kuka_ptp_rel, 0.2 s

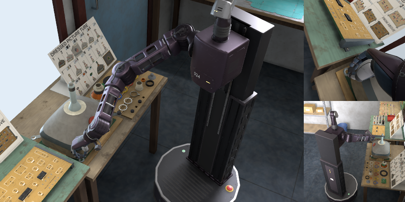R joints 61 26 -83 57 -148 64 -93, 629 -219 792, -1 1 -100, 77 -64 -1, 13, tips 12 25 105, 20 50 106, 5 50 106, -9 36 47, -18 35 43. Torso joints 691. Base. Camera 1082 662 2067, -51 -51 -70, -73 68 3

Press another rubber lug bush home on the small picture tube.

PTP_REL {A1 0.03, A2 -0.25, A3 0.02, A4 -0.49, A5 0.14, A6 -0.03, A7 -0.14}
GRIP(0.3)
SET_middle({middle_x -0.4, middle_y 1.0, middle_z 0.2})
